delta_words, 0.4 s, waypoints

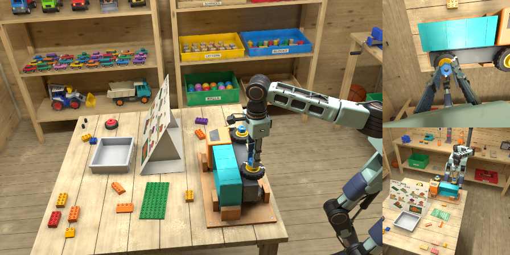R 181 805 943, 0 100 0, -24 0 97, 29. Base. Camera 1015, -3 57 82, 100 5 0

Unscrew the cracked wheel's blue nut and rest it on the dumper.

R ccw 28 close 29
